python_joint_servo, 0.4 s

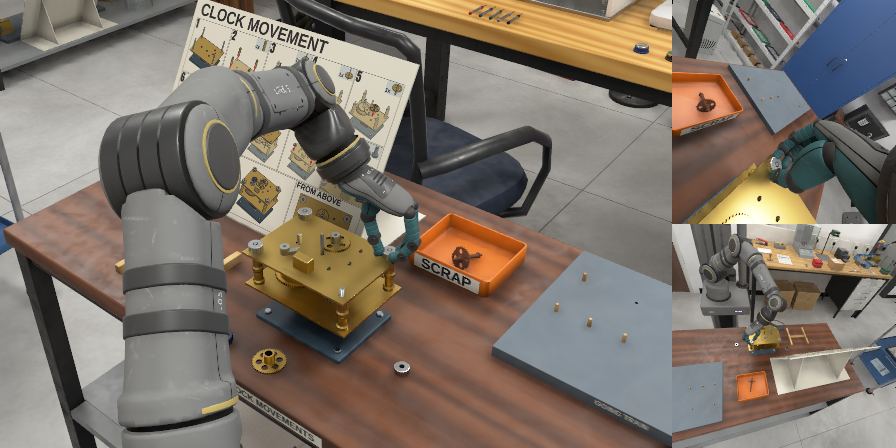R joints -52 38 -29 77 -19 78 108, 503 153 119, 0 0 -100, 24 -97 0, 8, tips 9 29 104, 20 51 105, 5 49 104. Torso joints 530. Base. Camera -143 -296 702, 63 52 -57, 63 -78 -1
arm.servo_j([-0.902, 0.672, -0.513, 1.352, -0.327, 1.354, 1.893])
arm.gripper.move(0.008)
arm.move_thumb(0.009, 0.029, 0.104)
arm.move_index(0.020, 0.051, 0.105)
arm.move_middle(0.005, 0.049, 0.104)
torso.move(0.530)
base.move(0.000, 0.000, 0.000)

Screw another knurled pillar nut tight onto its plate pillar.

arm.servo_j([-0.754, 0.933, -0.535, 0.917, -0.082, 1.790, 2.224])
arm.gripper.move(0.000)
arm.move_thumb(0.020, 0.050, 0.095)
arm.move_index(0.018, 0.038, 0.100)
arm.move_middle(0.004, 0.041, 0.101)
